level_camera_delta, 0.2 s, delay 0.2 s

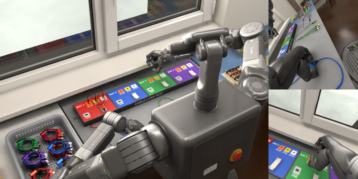R 85 1053 1331, -41 91 -9, -50 -15 85, 13, tips 17 27 106, 17 67 107, 7 43 74, -10 41 66, -22 39 60. L 14 1165 969, 0 100 0, -71 0 -70, 12, tips 17 -28 106, 17 -66 107, 6 -44 74, -10 -40 66, -21 -39 60. Base. Camera 1160, 0 67 75, 100 0 0

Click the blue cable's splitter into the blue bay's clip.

R500500500t500500500i499500500m500500500r500500500l500500500 L500503499500500500493t500495500i500505501m500500499r500500499l500500500 B500500500
